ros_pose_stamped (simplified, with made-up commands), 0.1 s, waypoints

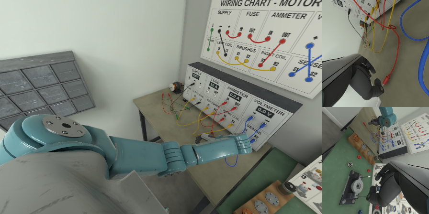R 376 -371 163, 30 -26 -92, 66 75 0, 11, tips 18 28 106, 17 66 108, 6 43 74. L 478 164 51, -37 18 -91, -44 -90 0, 10, tips 18 -29 106, 18 -65 107, 6 -43 74. Base. Head 46 40. Camera 98 61 633, 53 55 -65, 72 -70 0
right_pose: {position: {x: 0.3760, y: -0.3712, z: 0.1625}, orientation: {x: 0.343, y: 0.917, z: -0.069, w: 0.188}}
right_gripper: {position: 0.0111}
right_thumb: {thumb_x: 0.0179, thumb_y: 0.0282, thumb_z: 0.1064}
right_index: {index_x: 0.0174, index_y: 0.0657, index_z: 0.1078}
right_middle: {middle_x: 0.0064, middle_y: 0.0430, middle_z: 0.0736}
left_pose: {position: {x: 0.4777, y: 0.1638, z: 0.0508}, orientation: {x: -0.952, y: 0.224, z: 0.205, w: 0.047}}
left_gripper: {position: 0.0104}
left_thumb: {thumb_x: 0.0177, thumb_y: -0.0289, thumb_z: 0.1059}
left_index: {index_x: 0.0176, index_y: -0.0654, index_z: 0.1073}
left_middle: {middle_x: 0.0064, middle_y: -0.0433, middle_z: 0.0740}
base: {forward: 0.0000, left: 0.0000, turn_left: 0.000}
head: {pan: 0.798, tilt: 0.701}

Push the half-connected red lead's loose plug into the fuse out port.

right_pose: {position: {x: 0.3757, y: -0.3711, z: 0.1625}, orientation: {x: 0.337, y: 0.920, z: -0.067, w: 0.189}}
right_gripper: {position: 0.0105}
right_thumb: {thumb_x: 0.0184, thumb_y: 0.0283, thumb_z: 0.1067}
right_index: {index_x: 0.0174, index_y: 0.0657, index_z: 0.1071}
right_middle: {middle_x: 0.0063, middle_y: 0.0433, middle_z: 0.0735}
left_pose: {position: {x: 0.4745, y: 0.1663, z: 0.0359}, orientation: {x: -0.955, y: 0.211, z: 0.202, w: 0.047}}
left_gripper: {position: 0.0102}
left_thumb: {thumb_x: 0.0177, thumb_y: -0.0301, thumb_z: 0.1062}
left_index: {index_x: 0.0176, index_y: -0.0653, index_z: 0.1072}
left_middle: {middle_x: 0.0064, middle_y: -0.0434, middle_z: 0.0739}
base: {forward: 0.0003, left: 0.0005, turn_left: 0.000}
head: {pan: 0.788, tilt: 0.711}
